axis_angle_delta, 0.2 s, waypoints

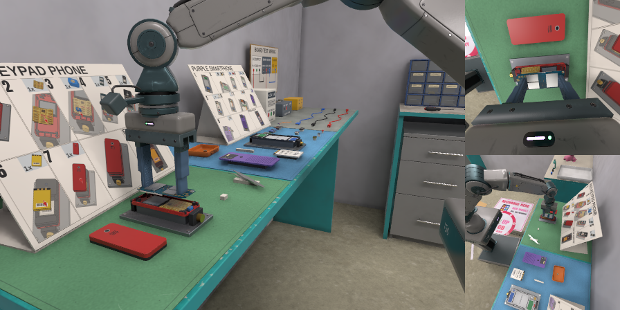R 649 173 65, 0 0 -100, 100 -8 0, 64. Camera 346 602 255, 37 -89 -27, -93 -38 -1

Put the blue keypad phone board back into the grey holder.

position: -0.3 0.6 -1.3; rotation: 0.94 0.29 -0.16 0.1; gripper: 6.2
